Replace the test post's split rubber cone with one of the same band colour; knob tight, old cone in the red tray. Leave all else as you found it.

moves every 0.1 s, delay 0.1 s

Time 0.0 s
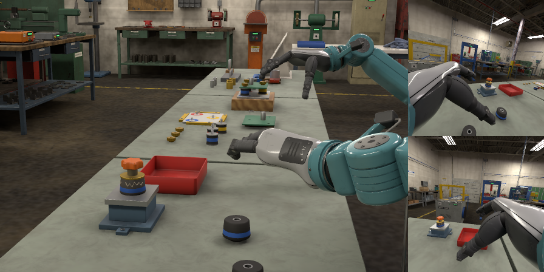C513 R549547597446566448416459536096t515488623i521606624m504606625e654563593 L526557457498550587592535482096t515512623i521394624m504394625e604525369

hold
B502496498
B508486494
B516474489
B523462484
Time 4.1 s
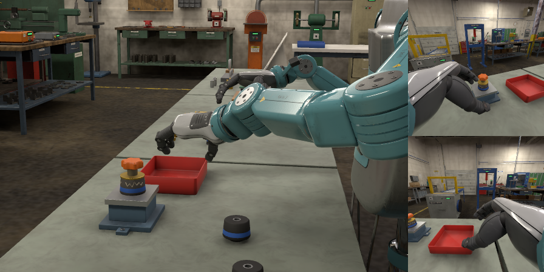C513 R519565624450566444414473543067t515508625i521589626m504592625e629575639 L492569519491575566597521489066t515491625i521411626m504408625e555531419

R463508469496497495500i500502500m500499500 L480498516486489496500i500498499m500501500e465505530
R463508469496497495500 L480498516486489496500
R463509469496498496500 L480498516486489495500
R463509469496498496500 L480499517486489495500t500502500i500499500
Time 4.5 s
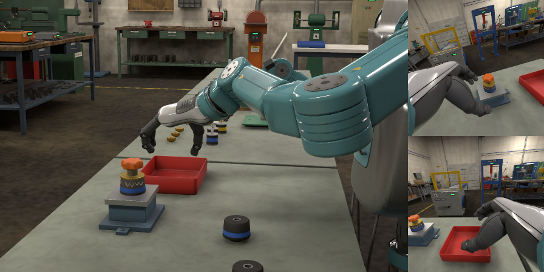C513 R503568610457566438411481541070t515504625i521590626m504590625e610579635 L484569525487587547599514501070t515495625i521410625m504410625e541534431

R463508469496497496500 L479499517486490495500
R463508469495497496500 L479499517486490494500
R463508469495498496500 L478498517486490494500
R463509469496498496500 L478498518486490494500
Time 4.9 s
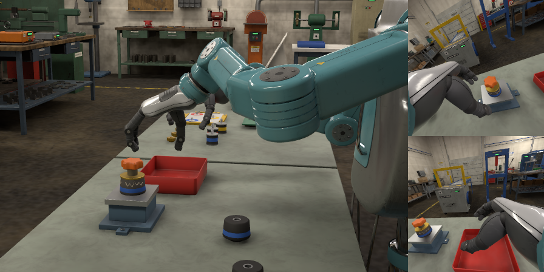C513 R488572597464564432408490539071t515504624i521590626m504590625e594579627 L475569532490596527599506514072t515497625i521409625m504410625e528533449

R464508469496498496500e466489483 L479498518487491494500
R467508472496498496500e470485494 L481499516488492495500
R471506476497498497500e473483501 L483499514489492495500
R477505482497499498500e479487499 L486499511491494496500
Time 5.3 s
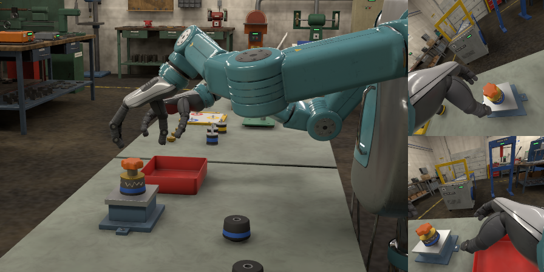C513 R473575584470562428407497536071t515504624i521590626m504590625e579574621 L467568538496600508597502526072t515497625i521409625m504410625e520529470

R483504486497499498500e485490498 L490499508494496497500
R491503492e492494499 L495500504
R497500498500500500500e498498501 L498500501499499500500
R500500500
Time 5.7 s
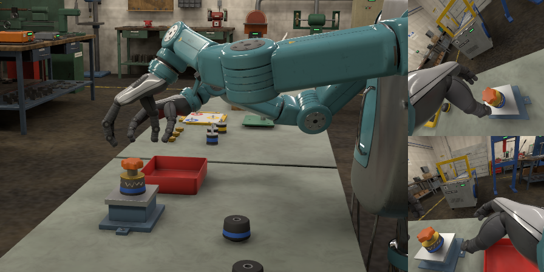C513 R467576579473561425406501534071t515504624i521590626m504590625e572569621 L463568541500600500595500531072t515497625i521409625m504410625e519526482

hold
L500502500t500498500i500504500m500503500
L499511500t500496500i500506500m500505500
L499520501500499500500t500496500i500506500m500505500
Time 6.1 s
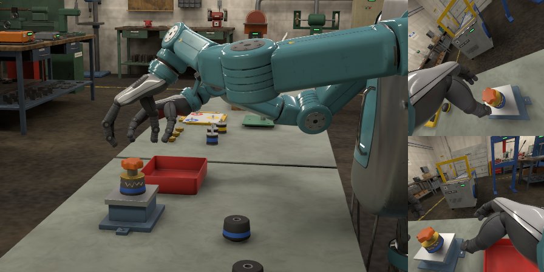C513 R467576579473561426406500535071t515504624i521590626m504590625e572569621 L463569541500600500595500531070t515496625i521411625m504411625e519526482

L499523501t500496500i500506500m500505500
L499521501t500496500m500505500e502507501
L499517500t500496500
L499513500t500496500m500502500
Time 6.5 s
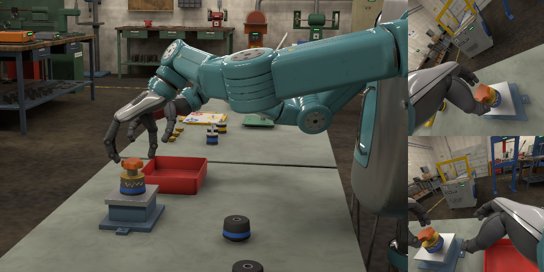C513 R467576580473561426406500535071t515504624i521590626m504590625e572569621 L462578541500600500595500532058t515491625i521418625m504418625e520530483

L500508500i500503500m500501500
Lt500490499i500507500m500504499
Lt500499500i500499500m500500499
Li500497500m500499500
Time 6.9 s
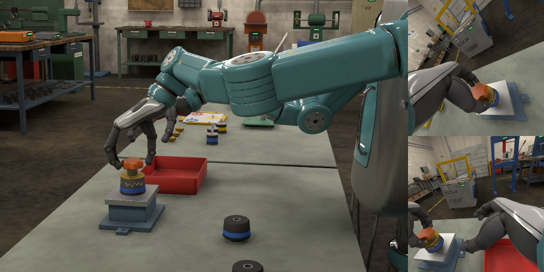C513 R467576579473561426406500535071t515504624i521590626m504590625e572569621 L462581541500600500595500532048t515485624i521423625m504421625e520531483

Lt500499500i500502500m500502500
Lt500491500i500511500m500509501
Lt500488500i500512500m500512500
Lt500496500i500504500m500504500
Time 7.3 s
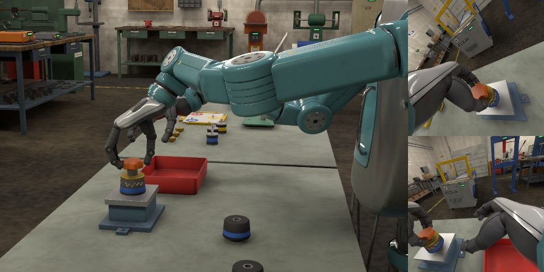C513 R467576579473561426406500535071t515504624i521590626m504590625e572569621 L462580541500600500595500532041t515481624i521425625m504425625e520531483

Lt500497499m500498499
Lt501488497i499507498m500501498
Lt502479495i499514497m500505498
Lt501482495
L500499500500497500500t502479494i500518496m500509498
L500499500500481500500
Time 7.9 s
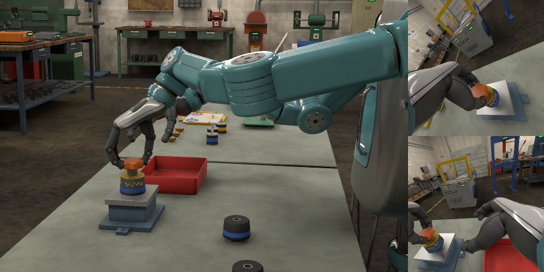C513 R467576579473561426406500535071t515504624i521590626m504590625e572569621 L462581541500600500595500532036t515477624i521426625m504425625e520531483

L500499500500464500500t502480495
L500499500500456500500t502479494
L500499500500458500500e509488553
L501499500500473500500
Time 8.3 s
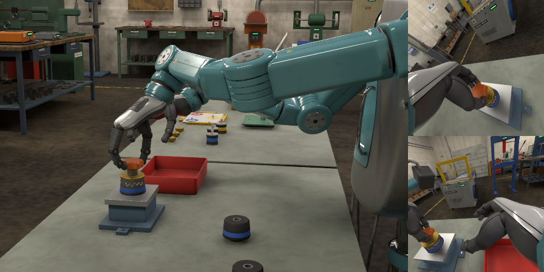C513 R467576580473561426406500535071t515504624i521590626m504590625e572569621 L462580541500600500573500568036t515478624i522427625m504426625e521531497

hold
hold
hold
L500499499t501484496i499512497m500506499
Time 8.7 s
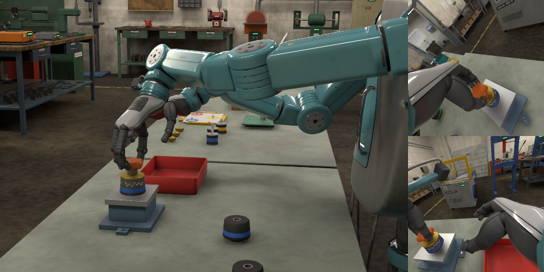C513 R467576579473561426406500535071t515504624i521590626m504590625e572569621 L462580541500600500555499584036t515478624i522427625m504426625e523528506

L499500497t500494499i500504499m500502499
L499500496t500501500i500499500m500499500e497496497
L496500495i500498500m500498500e498493498
L486500495499502500500t500501500i500497500m500497500e501489508
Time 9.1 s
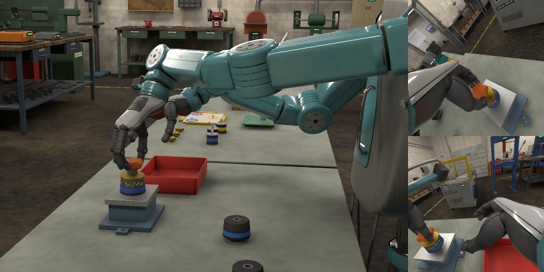C513 R467576580473561426406500535071t515504624i521590626m504590625e572569621 L462580540500600500555500584039t515481624i522426625m504426625e523528505

L475500495499505500500i500497500m500497500e505489519
L472500488500507501500t502501499i500494500m500494500e501493507
L477500478500507501500t501499499
L489499471500507501500
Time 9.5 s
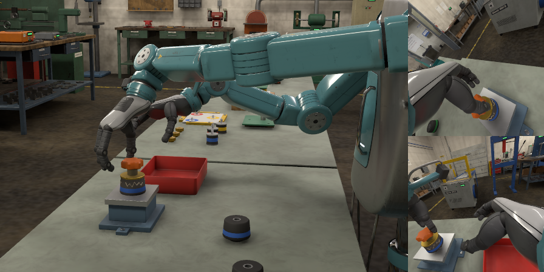C513 R467576580473561426406500535071t515504624i521590626m504590625e572569621 L453580538500600500561500579055t518491624i522421625m504421625e524524510

L502500472500507500500t495495500
L516501480499507499500t491495500
L525502493500508499500t489501501m500500501
L525502509500509499500t489506501
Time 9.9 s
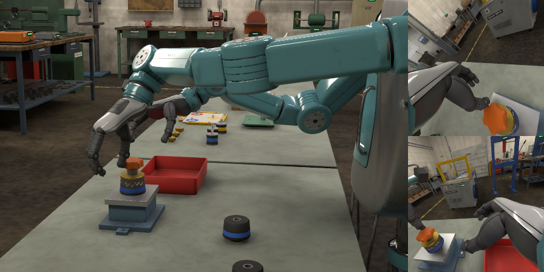C513 R467576579473561426406500534071t515504624i521590626m504590625e572569621 L455580528500600500568500574045t520479623i522419625m504419625e519524493

L519502521500509500500t492510501
L507502527500508500500t497511501
R500500501 L494501528500508500500t501510501
L482500522500507500500t506507501
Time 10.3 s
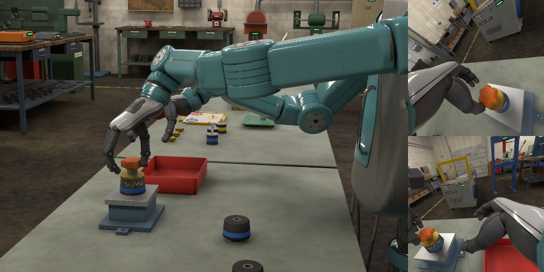C513 R467576579473561426406500535071t515504624i521590626m504590625e572569621 L460580536500600500576500565054t505488624i522419625m504419626e519526489

L475499512500507500500t509502501
L474499497500507500500t510496501
L478499484500507501500t508492500
L488500476500507501500t504489500
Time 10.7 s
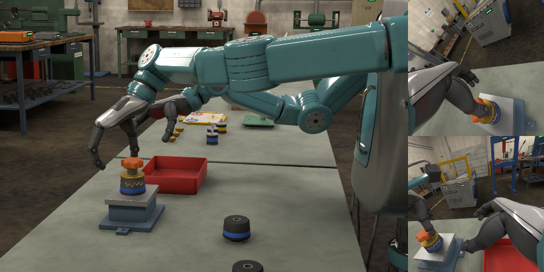C513 R467576580473561426406500535071t515504624i521590626m504590625e572569621 L452580540501600500582499557065t517499625i522419625m504419626e521525499

L500500473500507500500t497487500
L513501478499507500500t494490500
L523502488499508500500t490498500
L527503504500509499500t488505500
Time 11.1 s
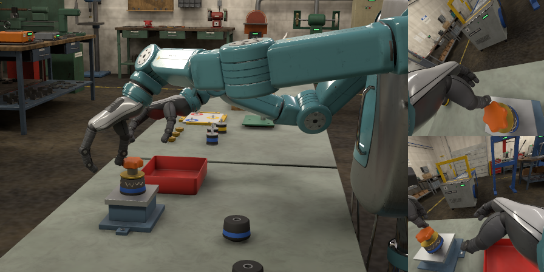C513 R467576579473561426406500535071t515504624i521590626m504590625e572569621 L452579531499600500587501550042t524477623i522419625m504419626e519525487

L523503518500509499500t488511501
L512503528500509499500t493515501
L500502531500508500500t499516501
L487501527501507500500t506511501
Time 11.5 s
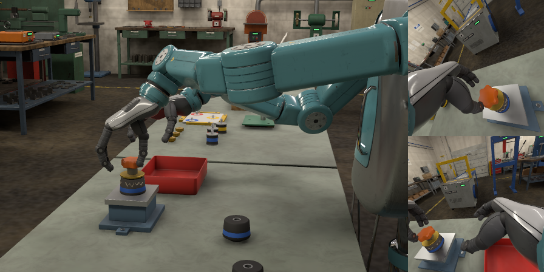C513 R467576579473561426406500535071t515504624i521590626m504590625e572569621 L459580537500600500592500539052t503486623i522419625m504419626e519526482

L477500517500507500500t511503501
L474499501500507500500t511496501
L476500487500507501500t508492501
L485500477500507501500t503490500e497497480
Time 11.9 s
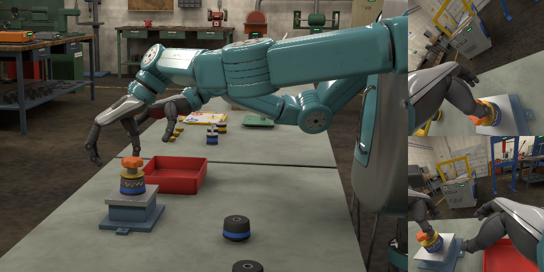C513 R467576580473561426406500535071t515504624i521590626m504590625e572569621 L451580543501600500596499529064t518498624i522419625m504419626e519526491

L497500473500507501500t496488500
L510501475499507500500t493491500
L522503483499508500500t488500501
L527504500500509499500t488508501
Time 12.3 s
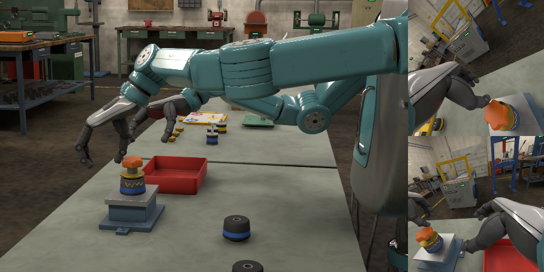C513 R467576579473561426406500535071t515504624i521590626m504590625e572569621 L450579534499600500598500521041t524475623i522419625m504419626e518525481

L526504515500509499500t489514501
L516502527500509499500t495516501
L504501531500508500500t501514501
L490500528501507500500t507508501
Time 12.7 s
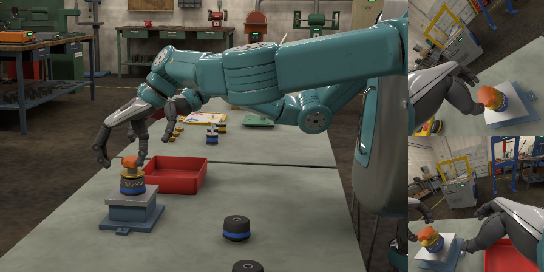C513 R467576579473561426406500535071t515504624i521590626m504590625e572569621 L458579539500600500600500509056t504490623i522419625m504419626e519526476

L480500519500507500500t510500502
L475499505500507501500t510494501
L475500491500507501500t506489501e499495502
L484500479500507501500t501486501
